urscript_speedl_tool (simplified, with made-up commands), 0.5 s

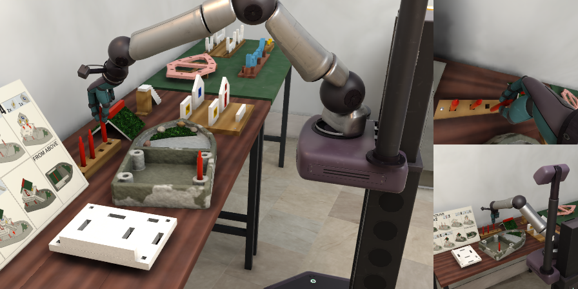R -322 499 1226, 0 100 0, -70 0 71, 6, tips 15 35 124, 24 55 125, 6 57 125, -10 43 56, -22 42 51. Camera 635, 0 43 90, 100 -1 0

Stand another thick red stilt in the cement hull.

speedl(in_tool([-0.101, -0.184, -0.045, 0.00, 0.00, 0.00]), a=5)
rq_move(255)
set_thumb([0.000, 0.000, 0.000])
set_index([0.000, 0.000, 0.000])
set_middle([0.000, 0.000, 0.000])
set_ring([0.000, 0.000, 0.000])
set_little([0.000, 0.000, 0.000])
